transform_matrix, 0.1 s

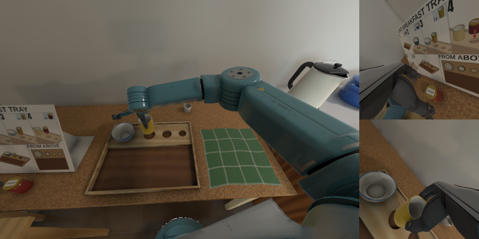R 584 15 131, 0 0 -100, 100 -5 0, 58, tips 15 7 124, 21 81 125, 4 80 125. L 469 516 145, 0 -1 -100, -70 -71 1, 78, tips 15 0 124, 21 -93 125, 4 -93 125. Base. Head -18 47. Camera 164 -24 552, 65 -21 -73, -30 -95 0
right matrix: 0.045 0.999 -0.001 0.584 0.999 -0.045 -0.005 0.015 -0.005 0.000 -1.000 0.131; gripper: 0.058; thumb: 0.015 0.007 0.124; index: 0.021 0.081 0.125; middle: 0.004 0.080 0.125
left matrix: 0.715 -0.700 -0.003 0.469 -0.700 -0.715 -0.007 0.516 0.002 0.007 -1.000 0.145; gripper: 0.078; thumb: 0.015 0.000 0.124; index: 0.021 -0.093 0.125; middle: 0.004 -0.093 0.125
base: 0.000 0.000 0.000
head: -0.306 0.821

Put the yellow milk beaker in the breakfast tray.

right matrix: 0.046 0.999 0.002 0.583 0.999 -0.046 0.003 0.016 0.003 0.002 -1.000 0.114; gripper: 0.044; thumb: 0.016 0.028 0.122; index: 0.021 0.067 0.123; middle: 0.004 0.072 0.123
left matrix: 0.795 -0.607 0.000 0.480 -0.607 -0.795 0.001 0.537 -0.001 -0.001 -1.000 0.114; thumb: 0.015 -0.001 0.124
